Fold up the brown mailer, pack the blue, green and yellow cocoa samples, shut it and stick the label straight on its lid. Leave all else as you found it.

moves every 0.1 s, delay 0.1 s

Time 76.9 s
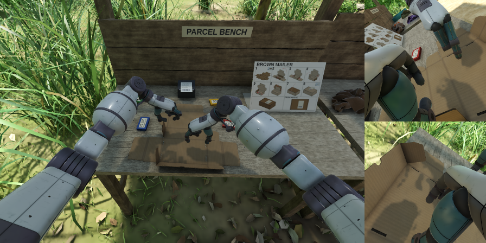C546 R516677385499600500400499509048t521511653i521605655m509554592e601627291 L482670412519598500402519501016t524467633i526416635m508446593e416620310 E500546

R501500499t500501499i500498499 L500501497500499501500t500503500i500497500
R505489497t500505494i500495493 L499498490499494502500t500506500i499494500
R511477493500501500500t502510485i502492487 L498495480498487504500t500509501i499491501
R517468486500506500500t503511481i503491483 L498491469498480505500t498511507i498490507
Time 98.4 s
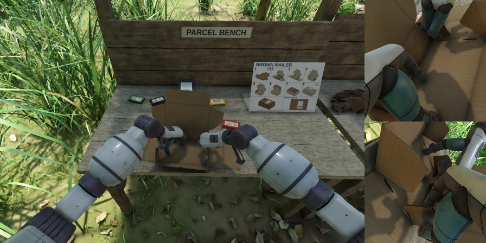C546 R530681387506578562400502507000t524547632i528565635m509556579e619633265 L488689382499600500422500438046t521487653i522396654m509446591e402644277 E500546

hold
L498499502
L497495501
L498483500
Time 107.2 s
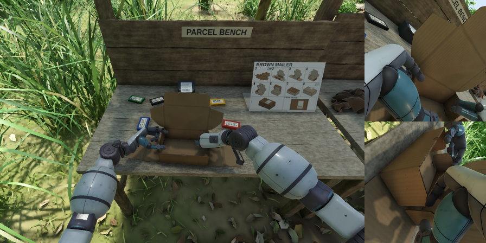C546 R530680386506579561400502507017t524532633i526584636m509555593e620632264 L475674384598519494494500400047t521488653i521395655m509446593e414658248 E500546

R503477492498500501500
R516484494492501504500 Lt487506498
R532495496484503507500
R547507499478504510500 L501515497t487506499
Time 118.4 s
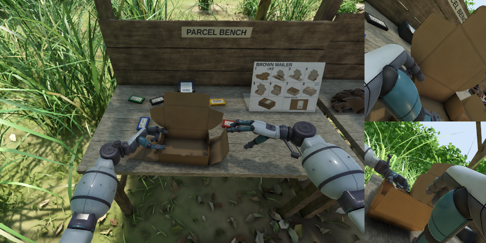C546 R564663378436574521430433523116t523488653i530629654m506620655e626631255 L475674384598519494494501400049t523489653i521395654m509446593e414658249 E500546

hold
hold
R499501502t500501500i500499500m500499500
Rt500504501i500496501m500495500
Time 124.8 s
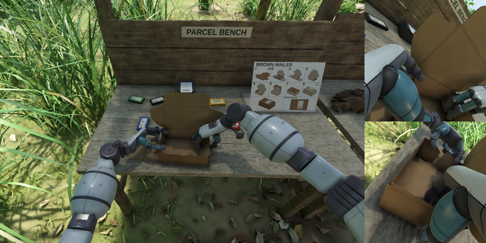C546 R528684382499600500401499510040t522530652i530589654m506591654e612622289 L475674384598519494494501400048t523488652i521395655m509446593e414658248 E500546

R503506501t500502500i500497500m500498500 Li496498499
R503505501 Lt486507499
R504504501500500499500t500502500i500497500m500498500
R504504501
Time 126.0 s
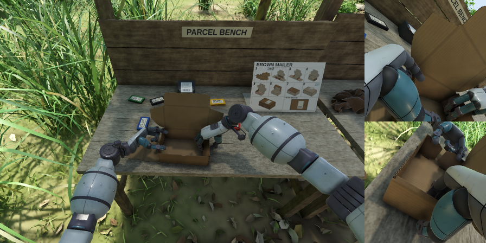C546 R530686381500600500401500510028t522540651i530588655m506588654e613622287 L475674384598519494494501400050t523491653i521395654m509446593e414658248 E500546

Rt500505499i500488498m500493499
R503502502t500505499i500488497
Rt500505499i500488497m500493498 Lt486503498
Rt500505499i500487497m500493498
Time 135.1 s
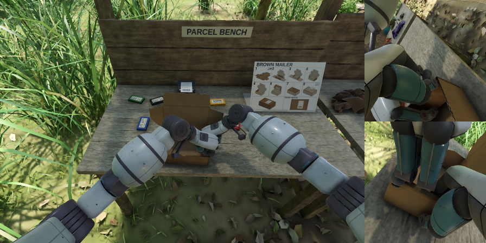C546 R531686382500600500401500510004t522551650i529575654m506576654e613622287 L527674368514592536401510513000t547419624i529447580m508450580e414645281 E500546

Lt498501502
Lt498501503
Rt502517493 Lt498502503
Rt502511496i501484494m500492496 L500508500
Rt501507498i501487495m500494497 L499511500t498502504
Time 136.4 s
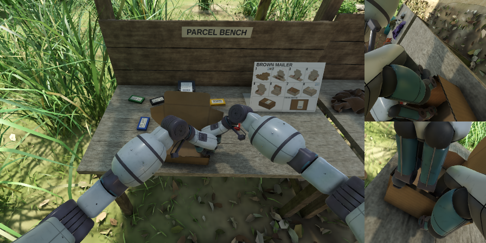C546 R531686382500600500401500510006t521548651i530574654m505575653e613622288 L527675369515593534401511512000t546418623i529445579m508450580e414645282 E500546

Lt500508509
Rm500498500 Lt500508510i499499499
Lt500509510i499499499
L500516500t500510511
L500508500
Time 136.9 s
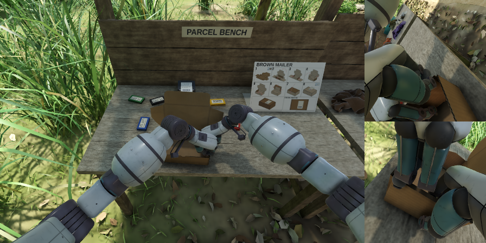C546 R531686382500600500401500510006t521548651i531574654m505575654e613622287 L527675369515593533401512512000t545418624i528443579m508450580e414645282 E500546

Rt503505499 L501499500t501511511
L501491500t502510510i500501499
L501483497i500500499
Ri499494498 L499477490t501506505i501502500
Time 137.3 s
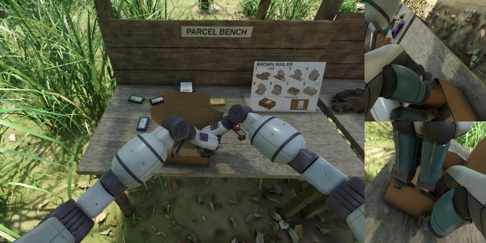C546 R530686381500600500401500510006t522548651i531574654m505575654e613622286 L527672367513593535401510512000t546426634i528443578m508450580e413644281 E500546

L499476483t501497496
L499481481t500494493i501503501
L500486484t500494492
L499493491t500495494i500502501
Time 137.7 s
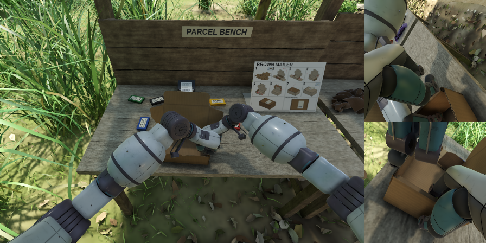C546 R531685381500600500401500510006t522548652i530573654m505574654e613622287 L527663362513592537401509513000t547425631i529445578m508450580e411644280 E500546

Lt500497497i500501500
hold
Lt499497498i501501501
hold
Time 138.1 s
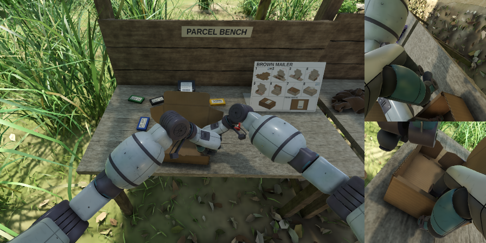C546 R531685381500600500401500510006t522548652i530573654m505574654e613622287 L526662360513592536401509513000t547422628i529446578m508450580e410644280 E500546

hold
Li500501501
L501502499
hold
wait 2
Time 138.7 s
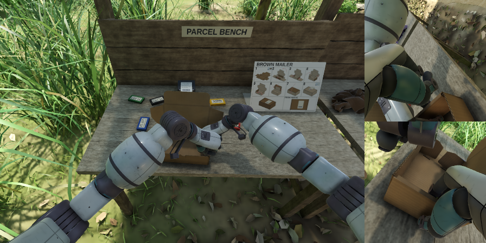C546 R531685381500600500401500510006t522548652i530573654m505574654e613622287 L527662360513592536401509513000t547422628i530447579m508450580e410644280 E500546

Lt499498499i500502503
Lt498508508i500508522m500499501
Rt502506498m500499500 Lt497536524i500495556m500498505
Lt482569527i498455574m501498509
Lt478573515i496424558m501499508
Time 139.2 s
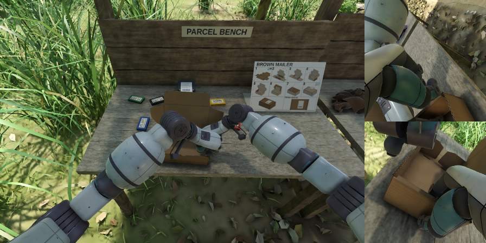C546 R531686381500600500401500510006t522548651i530573654m505575654e613622287 L527662360513592536401509513000t545456651i530446632m508449584e410644280 E500546

Lt482558501i495426522m501497509
Lt487531495i493461499m500497505
Li495485496
hold
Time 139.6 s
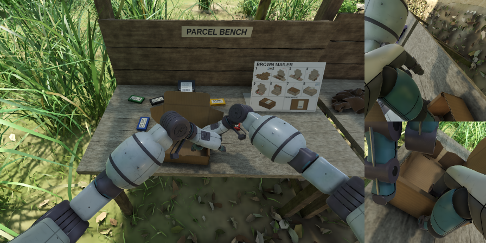C546 R531686381500600500401500510006t522548651i530573654m505575654e613622287 L527662360513592536401509513081t524512653i523374654m509446592e410644280 E500546

hold
hold
Rt501504499i500497499m500499500 L489499500t500494501i500503501
Rt500501500i500499500m500499500 L479497501t500490501i500506501
Rt500499500i500501500m500501500 L481497501t500488501i500509502
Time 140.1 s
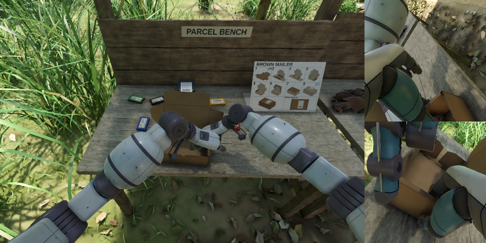C546 R530686381500600500401500510007t522547652i530574654m505575655e613622287 L523662360513592536401509513078t522508653i522374654m508446593e407643279 E500546

L492499500t500489500i500510500
Rt500499500i500501500m500502500 Lt500489500i500510500
Rt500499500i500501500m500502500 Lt500489500i500511500
Rt500496500i500504500m500504500 Lt500490499i500510500
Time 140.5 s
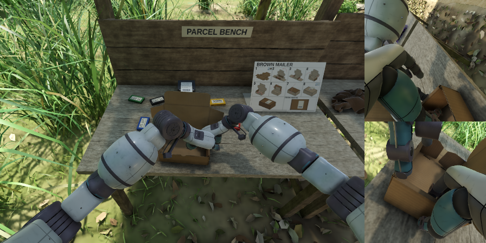C546 R530686381500600500401500510010t522546652i530576655m505576655e613622287 L521661360513592536401509513058t522494653i522387655m508446593e405643279 E500546

Rt500490501i500509500m500507500 Lt501489493i500511496
Rt500486501i500511500m500510500 Lt502488485i501511490
Rt500484501i500512500m501511500 Lt502489483i502510485
Rt500486501i500510500m501510500 Lt501494487i502509485
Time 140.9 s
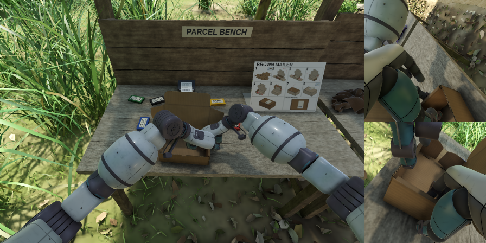C546 R531686381500600500401500510033t521533653i530587655m505586655e613622287 L521661360513592536401509513034t524479640i523403645m508446593e405643279 E500546

Lt500494493i502509490
Rt500495500 Lt500492497i502510495
Lt500496499i500503499
Li500503500
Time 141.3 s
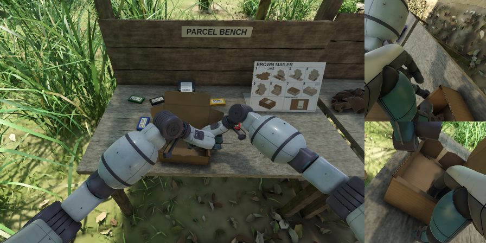C546 R531686381500600500401500510049t521524653i530593655m506593655e613622287 L521661360513592536401509513022t524471634i525413635m508446593e405643279 E500546

Rt500499500 Li500502500
Lt500499500
Lt500496500
Lt500498499i500502499
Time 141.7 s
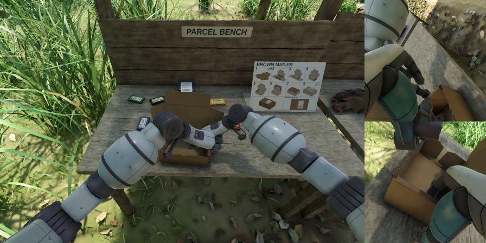C546 R531686381500600500401500510049t521523653i530593655m506593655e613622287 L521661360513592536401509513020t524471634i525415635m508446593e405643279 E500546

L498500500i500501500
L488499500e493500495
L476497501t500498499i500503499m500500499
R497500500500500498500 L469496501t500499500i500499500m500500501
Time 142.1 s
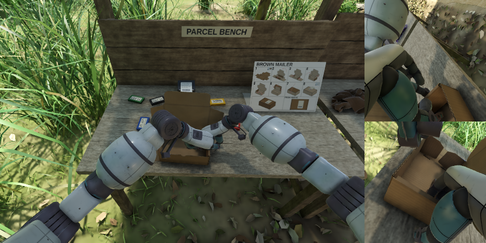C546 R530686381500600500401500510050t521523653i530593655m506593655e613622287 L516661360513592536401509513018t524469633i526416635m508446593e402643277 E500546

R494500501500500496500 L467496502i500501499m500500501
R491500501500500494500 L466498505497500500500t500500501i500498501m500500501
R492500501499500494500 L463501508495500500500
R492500501499500494500 L460504513491499501500
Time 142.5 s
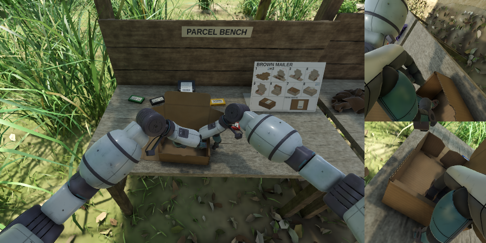C546 R528686382507600500401507510050t521523653i530593655m506593655e611621290 L503660362514593534401510512017t524468633i526416635m508446593e393639276 E500546

R493501501499500494500 L459509516488498501500
R495503501 L458510519487498501500
R498505500 L458511520487498502500e492489510
R501507499 L458511520486498502500e495490511
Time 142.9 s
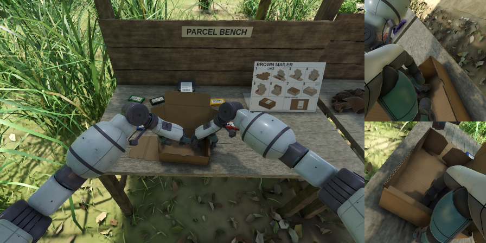C546 R526687382512599499401512510049t521523653i530592654m506593655e609621292 L486664369511598518401510508017t524468633i526416636m508446593e387634279 E500546

R501507499 L460511519486497502500
R501507500 L464510517488498502500
R501508500i499501500 L471508513491498501500
Ri499502501m500501500 L483504508495499501500
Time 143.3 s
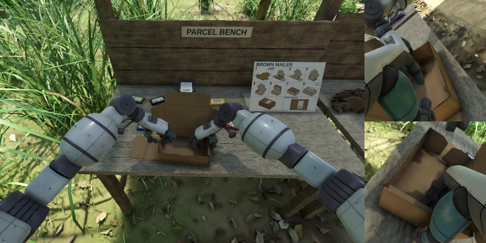C546 R526687382511599499401511510048t521523653i530591654m506592654e609621292 L471668375510600501401509504017t524468633i526416636m508446593e386630283 E500546

hold
Ri500504501m500502500
R503507500m500502500
Ri500505501
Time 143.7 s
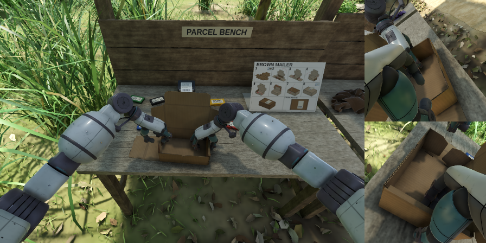C546 R526687382510599499401510510049t521523653i530591654m506593654e609621292 L469668375509600500400509503017t524468633i526416636m508446593e386630284 E500546

L500500502
Ri500505501
R502508500
R502509500i500506501m500499500
R502510500
hold
R502511500
Ri500507501
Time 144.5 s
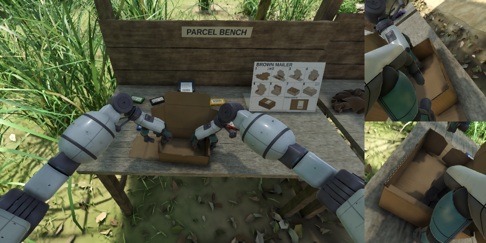C546 R526687382510600499401510510049t521523653i530591654m506593654e609621292 L470668375509600500400509503017t524468633i526416636m508446593e386630284 E500546

Ri500507502
Ri500508502
Rm500501501
hold
Ri500509501
L500506502
Ri500510501 L500517503
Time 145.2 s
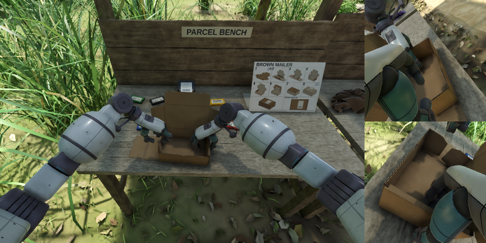C546 R526687382509600499401509510049t521523653i530591655m506593655e609621292 L469669376509600500400509503017t524468633i526416636m508446593e386630284 E500546

L500528503
L501532504
Ri500510501 L506527505500498500500
Ri500511501m499500499 L515516507500495500500
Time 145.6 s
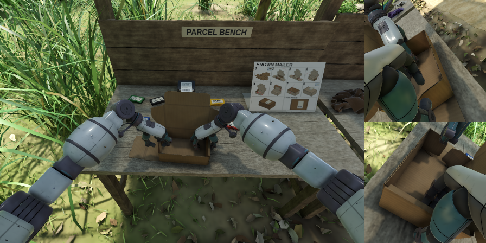C546 R526687382509600499401509510049t521523653i530591654m506593655e609621292 L470680376509600500400509502017t524468633i526416636m508446593e389633283 E500546

L523507507500492500500
Rm499500500 L528502505500489500500
Ri499511501 L528501501501487500500
Rm501500500 L525501496501487500500
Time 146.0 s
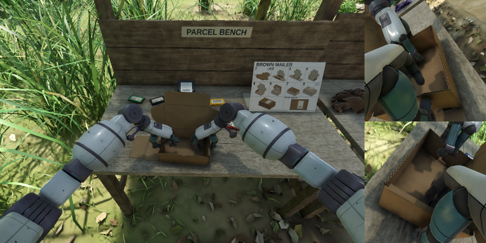C546 R526687382509600499401509510050t521523653i530592654m505593654e609621292 L479682378509600500401509491017t524468633i526416636m508446593e393635283 E500546

Rm501500500 L521501492500488500500t500499500
Ri499511501 L516501492500490500500
L510501494500494500500
hold
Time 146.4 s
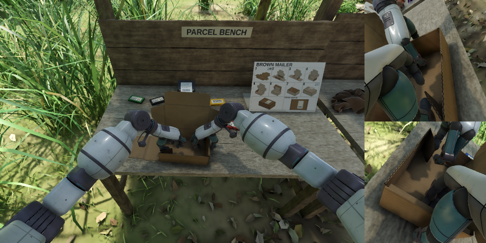C546 R526687382509600499401509510050t521523653i530592654m506593654e609621292 L487682374508600502404508475017t524468634i526416636m508446593e395639278 E500546

L496501504500502500500
Ri500512501 L486501510500508500500
Ri500512502 L476499513500513500500t501500499
L469496510500515499500
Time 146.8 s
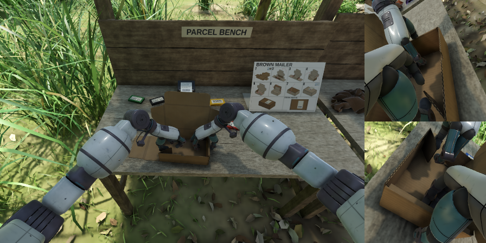C546 R526687382509600499401510510050t521523653i530593654m506593654e609621292 L482681377508600502402508484016t524467633i526416636m508446593e394637281 E500546

L470490505500513499500
L475480502500509500500
L478475503499506500500t500500501
L474477506499504499500
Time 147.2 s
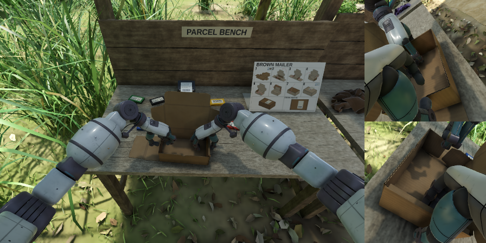C546 R526687382509600499401510510050t521523653i530592655m506593654e609621292 L473675378509600501400509497017t525468633i526416636m508446593e390633283 E500546

L463491511499503498500
Ri499513500 L451509514499503497500
L443522516499503497500
L441525517500502497500
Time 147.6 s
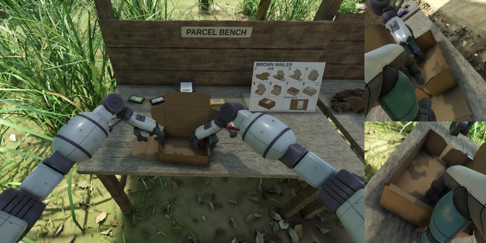C546 R526687382509600499401509510050t521523653i530593655m506593654e609621292 L454675382513599500401513502017t525468634i526416636m508446593e383628284 E500546

R500511500 L446526516500502497500
Ri500513501 L452527514500502497500
L466528511
L482528506
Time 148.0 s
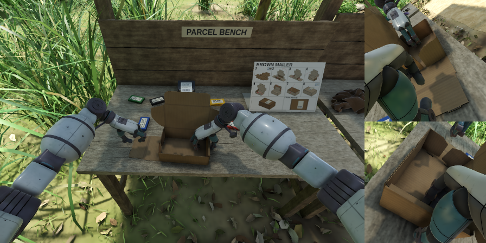C546 R526687382510600499401510510050t521523653i530593654m506593654e609621292 L435685387518598499402518505017t525468634i526416636m508446593e382626286 E500546

L495523502
L500513501
hold
hold
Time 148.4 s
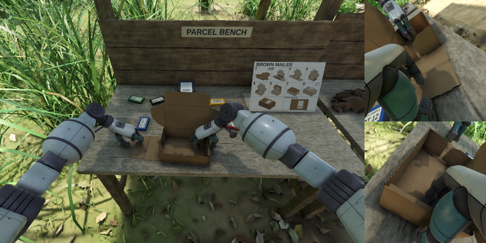C546 R526687382510600499401510510050t521523653i530593654m506593654e609621292 L434690388517598500402517505017t525468634i526416636m508446593e384627286 E500546

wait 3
L500502502
hold
L500501502
L500501502
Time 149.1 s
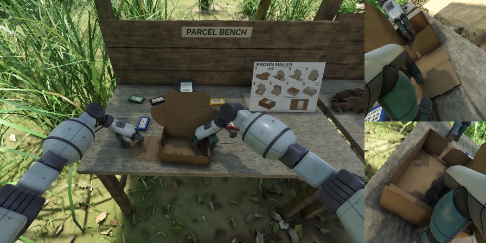C546 R526687382510600499401510510050t521523653i530593654m506593654e609621292 L434691388517599500402517505017t525468634i526416636m508446593e384627286 E500546

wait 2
L500502501
L500504501
L500506501
Ri499513501 L500508501
